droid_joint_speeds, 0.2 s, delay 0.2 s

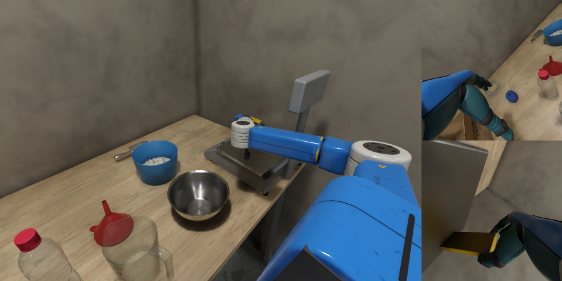R joints 12 83 -18 96 1 -68 10, 539 -698 114, -8 -97 -22, 100 -8 0, 32, tips 15 14 124, 16 78 126, 6 45 63. L joints 84 82 -40 127 89 -96 66, 460 192 282, 0 0 -100, -100 0 0, 96, tips 15 12 123, 21 -106 124, 4 -106 125. Torso joints 644. Base. Head -43 31. Camera 119 -63 482, 62 -58 -52, -68 -73 0

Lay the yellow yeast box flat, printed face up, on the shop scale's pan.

[-0.02, -0.03, 0.15, 0.02, 0.45, 0.02, 0.01, 0.82, 0.000, 0.000, 0.000, 0.000, 0.000, 0.000, 0.000, 0.000, 0.000, 0.00, 0.00, 0.00, 0.00, 0.00, 0.00, 0.00, 0.00, 0.000, 0.000, 0.000, 0.000, 0.000, 0.000, 0.000, 0.000, 0.000, 0.000, 0.000, 0.000, 0.00, 0.00, 0.00]
